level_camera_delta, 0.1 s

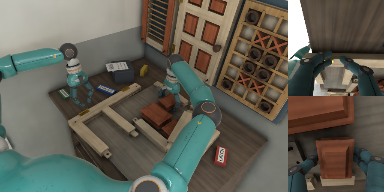R 164 712 790, 1 100 0, -60 0 80, 76, tips 0 -47 145, 12 46 147, -12 46 146. L -229 680 742, 23 94 -25, 72 0 69, 18, tips 0 18 146, 12 -17 147, -12 -17 147. Base. Camera 742, 4 65 76, 100 -6 0

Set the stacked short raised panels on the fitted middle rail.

R500499500500500500499t500503500i500498500m500498500 L500500500500500500501t500500500i500500500 B500500500
